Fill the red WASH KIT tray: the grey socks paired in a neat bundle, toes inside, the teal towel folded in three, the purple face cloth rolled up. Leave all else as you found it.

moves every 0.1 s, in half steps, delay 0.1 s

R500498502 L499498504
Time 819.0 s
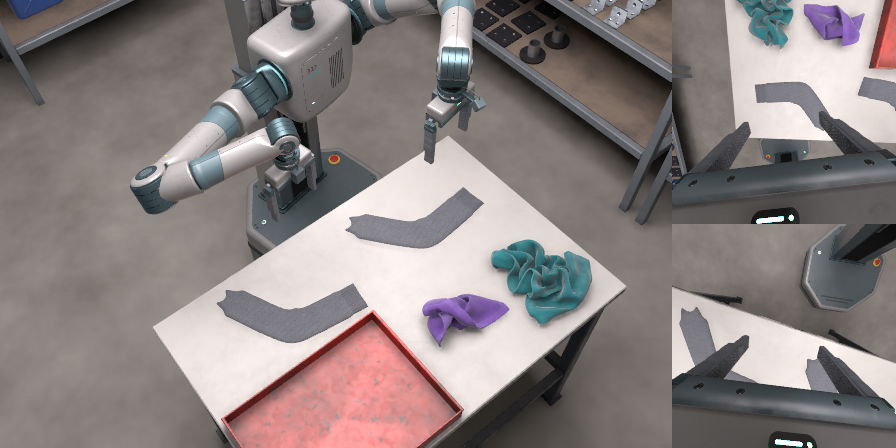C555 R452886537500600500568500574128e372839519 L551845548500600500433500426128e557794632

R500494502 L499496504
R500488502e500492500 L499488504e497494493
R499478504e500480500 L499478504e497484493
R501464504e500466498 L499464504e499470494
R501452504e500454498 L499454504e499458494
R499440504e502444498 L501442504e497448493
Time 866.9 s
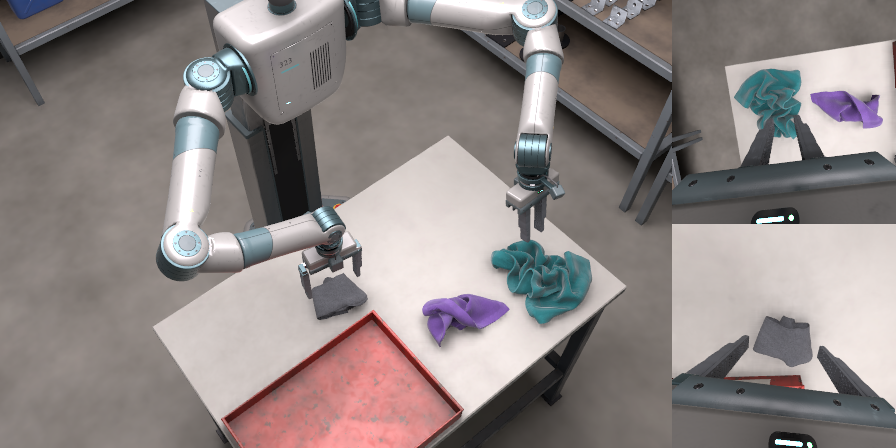C555 R476910485499600500589501545128e403813453 L601874497513598483420500439036e602785590

R499580504
R497572503
R500552502
R500532502
R500514502
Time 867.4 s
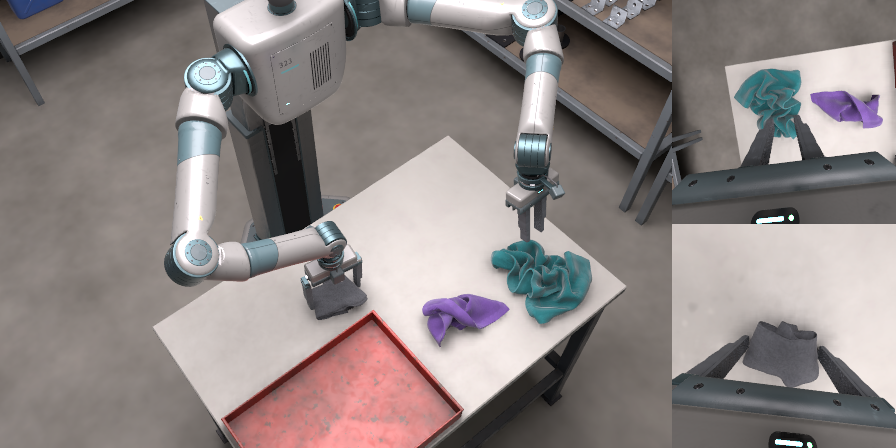C555 R476923485499600500589500546128e405820455 L601873497513598483420500439036e602785590

hold
hold
R500500502500500498460
R500500502500500498460
R500500502500500498460
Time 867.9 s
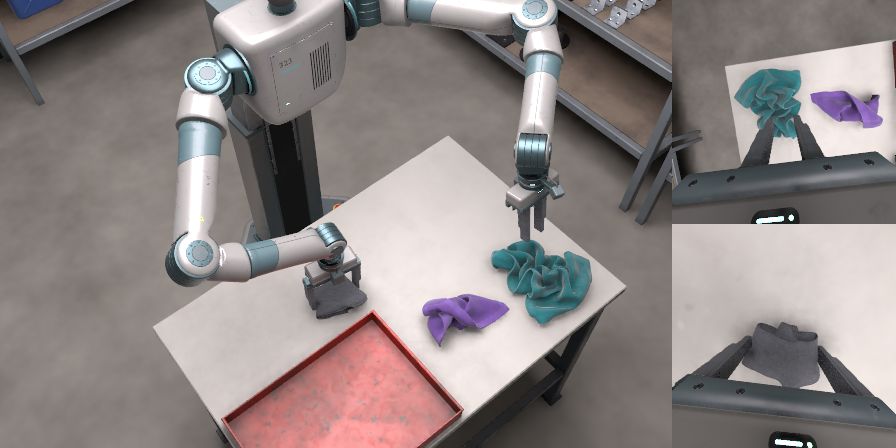C555 R476923485500600500589500546090e405821455 L601874497513598483420500439036e602785590

R500500502500500500490
R500500502500500500490
R500500502500500500490
R500500502500500498490
R500500502500500498490
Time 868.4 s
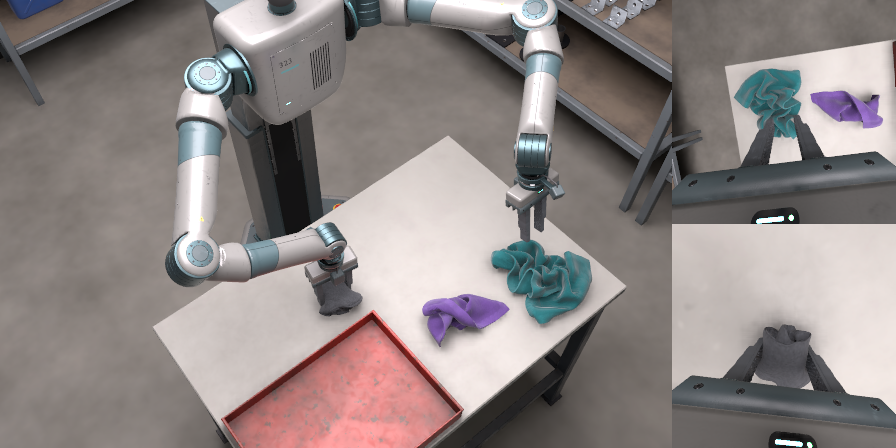C555 R476923486500600500589500546070e405821455 L601874497513598483420500439036e602785590

R500500502500500498490
R500498500500500500490
R498498500500500500490
R498498500500500500490
R498498502500500500490
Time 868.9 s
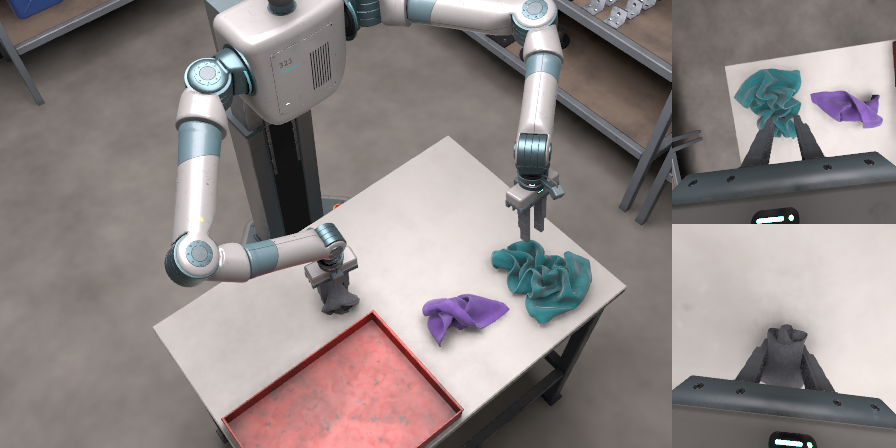C555 R476924485500600500589500546048e405821455 L601874497513598483420500439036e602785590

R500498502500500500490
R500498502500500500490
R500498502500500500490
R500498502500500500495
hold
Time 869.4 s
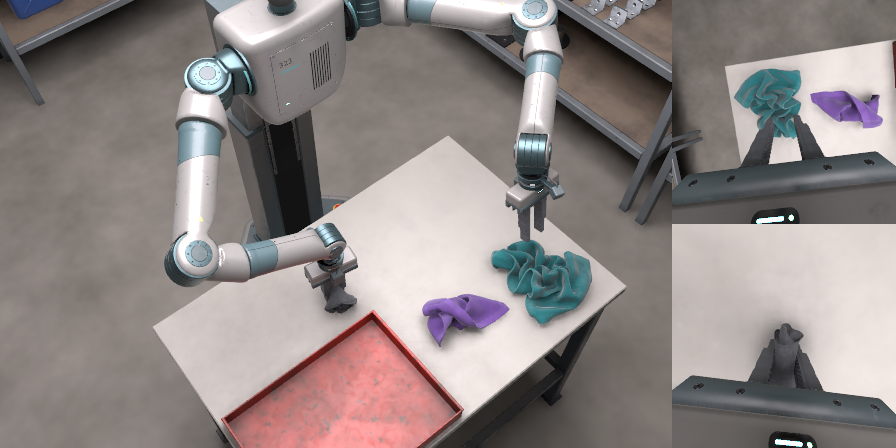C555 R476923485500600500589500546027e405821455 L601873497513598483420500439036e602785590

R500494502
R500472502
R500446502
R500424502
R498414502
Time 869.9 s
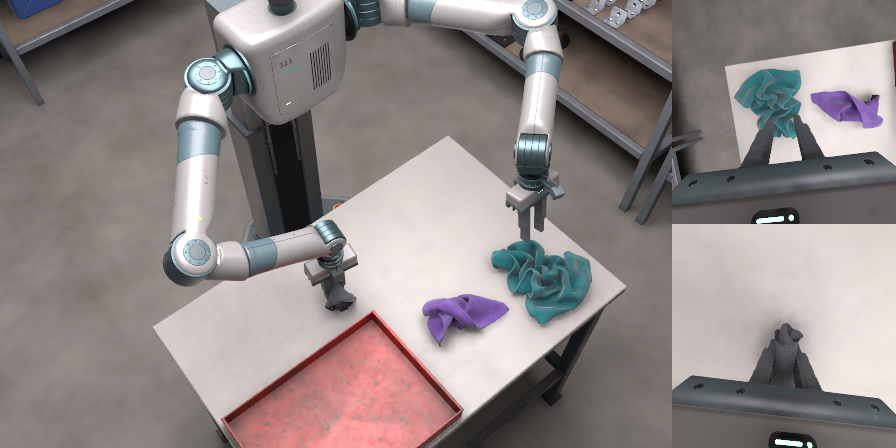C555 R476917485500600500589500546027e404818454 L601874497513598483420500439036e602785590

R498410502e493448492
R498414502e495446493
R500436502
hold
hold
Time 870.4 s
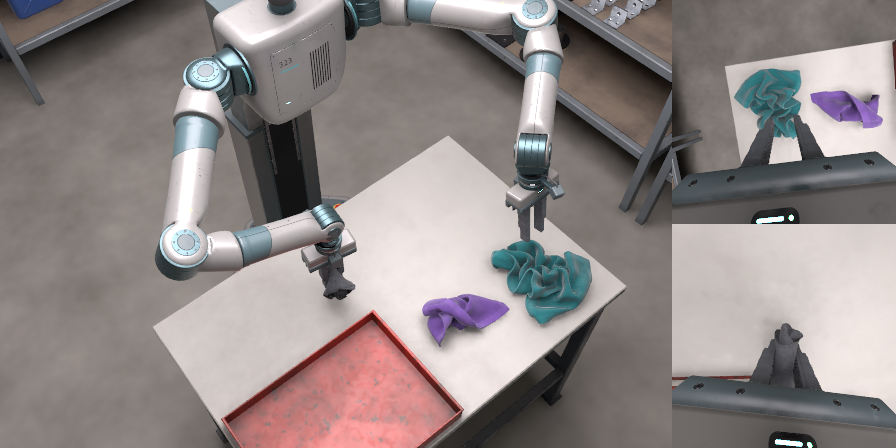C555 R476903485500600500589500546027e402809453 L601874497513598483420500439036e602785590

hold
hold
hold
R481494463500494500500 L521512507498504500500
R465488423500490500500 L543528511497506497500
R452484390500488500500 L560542515495510497500
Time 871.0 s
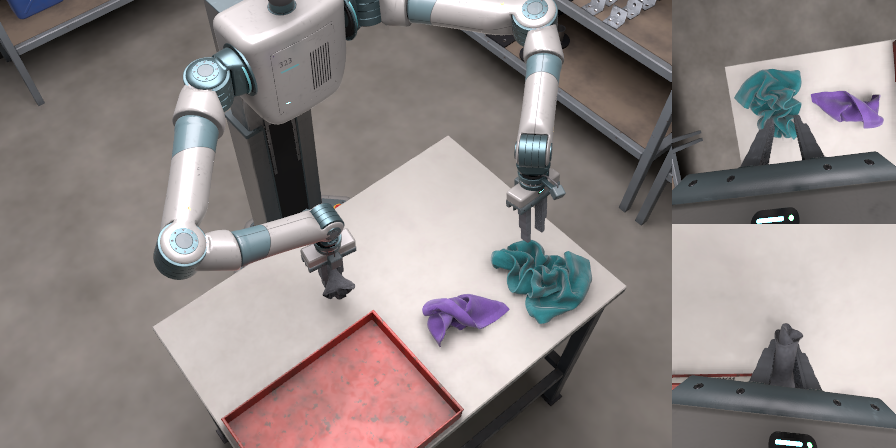C555 R474902481500600500588500548027e399807453 L604875497513598482420500441036e603786591

R447482376498486500500 L566546516493512496500
R446482372498486500500 L568548517493512496500
R446484372498486500500 L572548517493512496500
R446486370498486500500e451480510 L572548519493512494500
R446488370498488502500 L572548517491512494500
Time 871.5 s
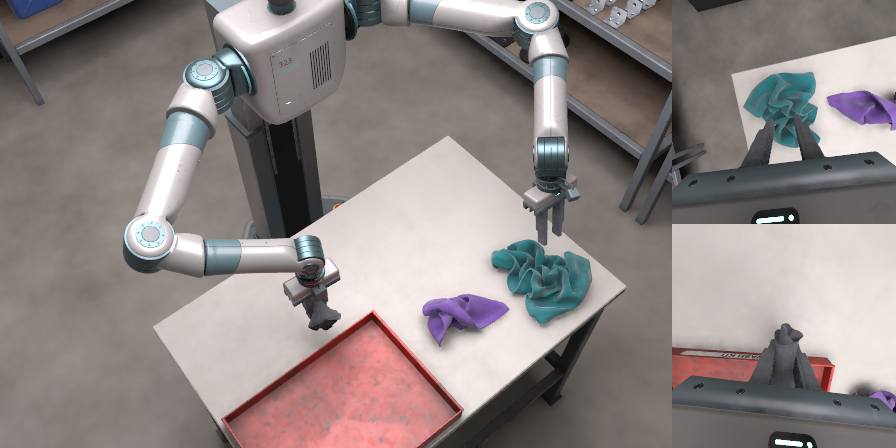C555 R464899456500600500583500556027e384803455 L617885500513596477415499447036e605794597

R448492370497488503500 L570548517491512494500
R450496371495490505500 L570548517493512496500e503536513
R452502369492494509500 L572548519493512496500
R452508369492496510500 L572548517493512496500
R455514368489498512500 L572548517493510494500
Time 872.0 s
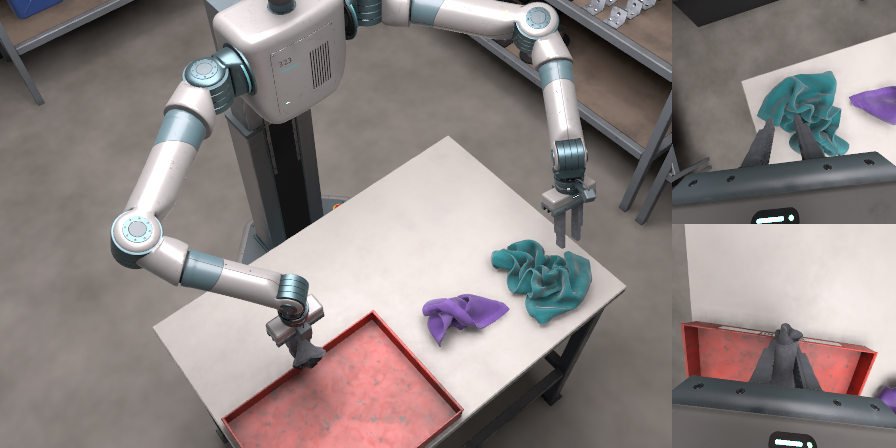C555 R455899430496600498580504560027e381801456 L631895503514595471411499455036e607801602

R455516368489498512500 L570548517493510494500
R456516370489500512500 L570548519493512494500
R455520374489500514500 L566544518493512494500
R452528388487500514500 L550532515
R453540404486500516500
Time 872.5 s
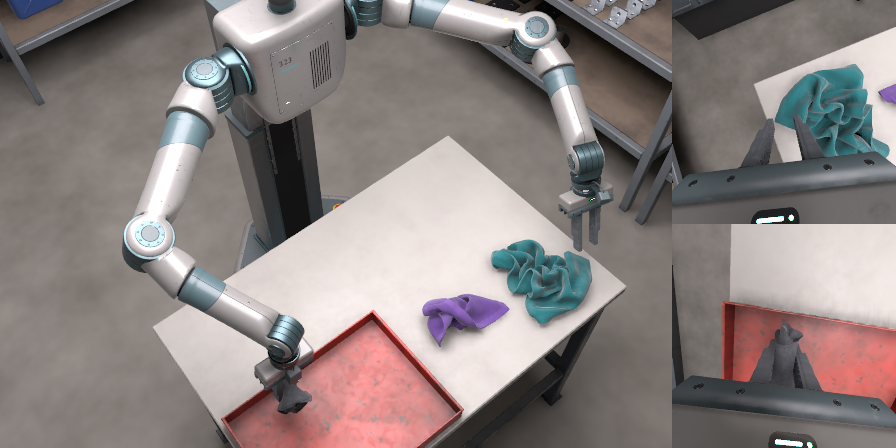C555 R446903405488599492579514560027e388804454 L644904506514593467408500461036e606809603

R452554428486500516500
R456566450487500514500 L502500502498500500500
R466570468490500510500
R475566482492500507522
R488544491
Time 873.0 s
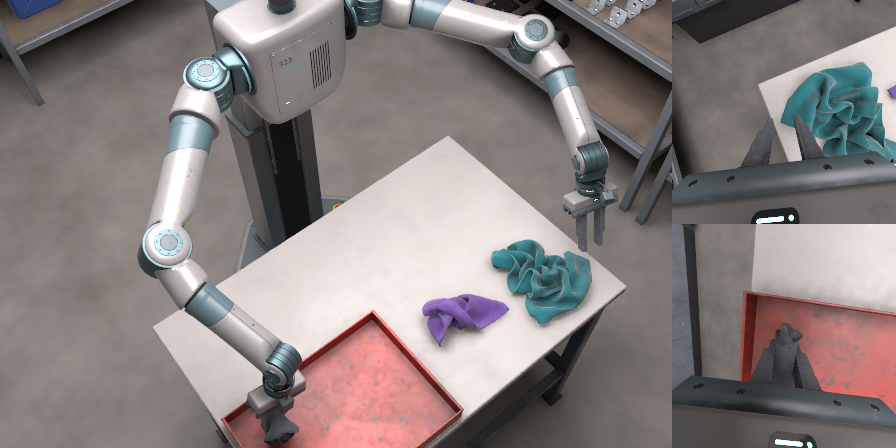C555 R438916394480597485577525559047e394811454 L646905506514593465408500462036e606810604

R494520499498500502523
R502500502
R503488507500500500515
R507472508500500498500
R508454510503500497500e495474497
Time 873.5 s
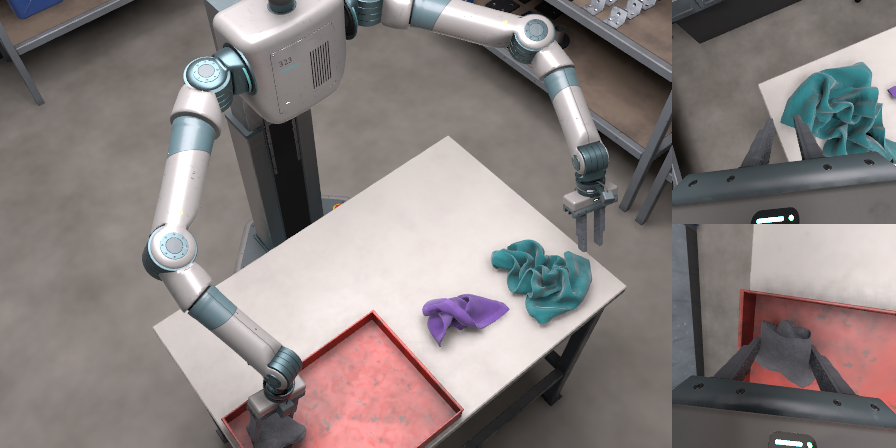C555 R438917394480597485577526558085e394812454 L646905506514593465408500462036e606810604

R510426510506500493500e484460497 Le498502489
R512402513508500490500e474452498
R514380513511500486500e467446501
R513376515511500486500e471444502
R510404512508500490500e481458502
